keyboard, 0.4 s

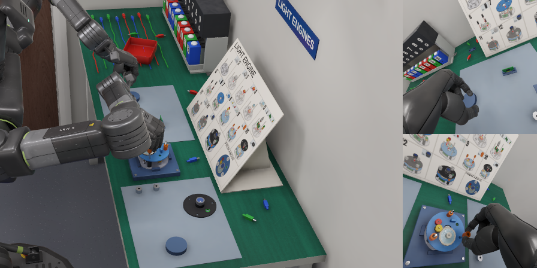R -59 1158 1442, 0 100 1, 99 0 -16, 1, tips 15 35 124, 17 57 125, 6 44 69, -10 40 61, -21 39 55. L -156 1134 1731, 0 100 0, -82 0 -57, 11, tips 15 -28 124, 15 -66 125, 6 -43 74, -10 -40 66, -21 -39 59. Base. Camera 1246, 5 60 79, 100 -8 0

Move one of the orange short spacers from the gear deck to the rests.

R> a4 r9 s52 e7 x1 middle 0 0 -3 ring 0 1 -3 little -1 0 -2
